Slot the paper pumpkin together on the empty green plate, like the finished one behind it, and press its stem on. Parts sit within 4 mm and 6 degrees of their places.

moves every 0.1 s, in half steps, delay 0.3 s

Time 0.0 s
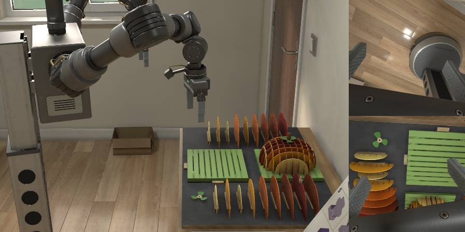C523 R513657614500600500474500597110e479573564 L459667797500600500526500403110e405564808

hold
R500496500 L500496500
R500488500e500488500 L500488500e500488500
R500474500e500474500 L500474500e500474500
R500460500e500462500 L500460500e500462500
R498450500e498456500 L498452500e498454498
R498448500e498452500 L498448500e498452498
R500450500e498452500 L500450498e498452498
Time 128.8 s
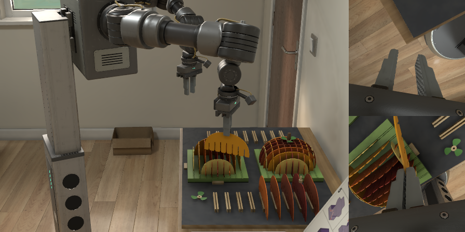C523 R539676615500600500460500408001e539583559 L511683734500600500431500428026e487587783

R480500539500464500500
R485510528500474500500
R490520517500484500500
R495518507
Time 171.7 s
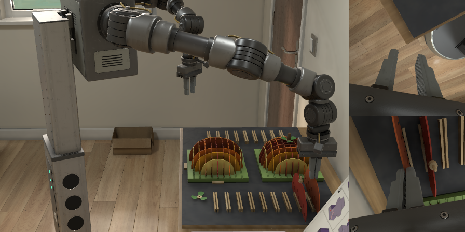C523 R604696580500600500400500502001e548599580 L511683734500600500431500428026e487587783

R443446545500464502500
R438474550500460502500
R436488552500460502500e485484476
R434498552500458502500e490488485
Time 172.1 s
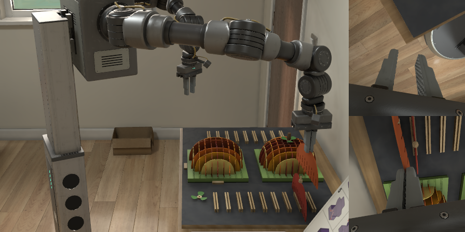C523 R598675585501600500401501488001e544583567 L511683734500600500431500428026e487587783

R434500552500458502500e493490489
R436500552500460500500
R436500550500460500500
R438498552500460502500
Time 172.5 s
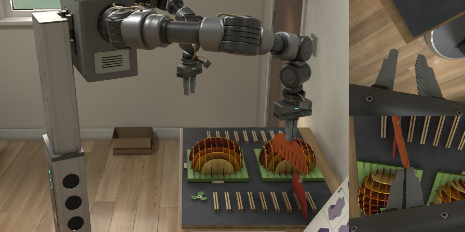C523 R585672595500600500408500461001e541579561 L511683734500600500431500428026e487587783

R436500552500460502500
R436502552500460502500
R436500552500458500500
R436500552500460502500
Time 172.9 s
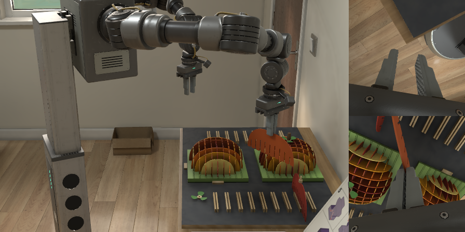C523 R572672606500600499423500436001e540578561 L511682734500600500431500428026e487587783

R436500550502460502500e513494525
R436500550502460502500
R436498552500460500500
R436500552500460500500
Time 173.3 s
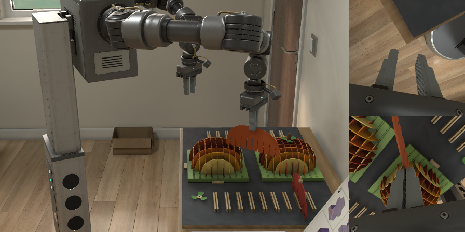C523 R559672616500600499444499417001e542578564 L511683734500600500431500428026e487587783

R438500550500460500500
R438500550500460502500
R439502548500462502500
R454512536500472502500
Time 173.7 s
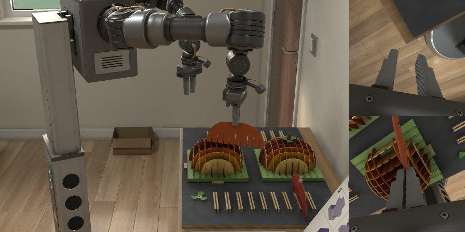C523 R546672627500600500470500404001e546578572 L511683734500600500431500428026e487587783

R474520521500484500500
R489516507
hold
hold
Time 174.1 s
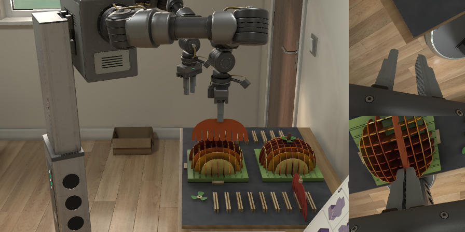C523 R534673636500600500496500400001e550579584 L511683734500600500431500428026e487587783

hold
R500500500
R500504500
R500514500
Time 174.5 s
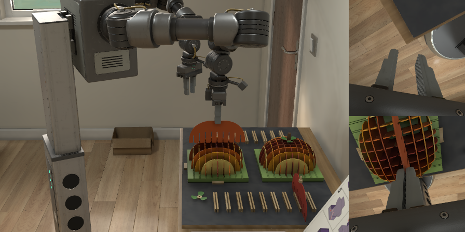C523 R533675637500600500498500400001e551581586 L511683734500600500431500428026e487587783

R500520500e502510502
R500524500e503512506
R500528500
R498536500
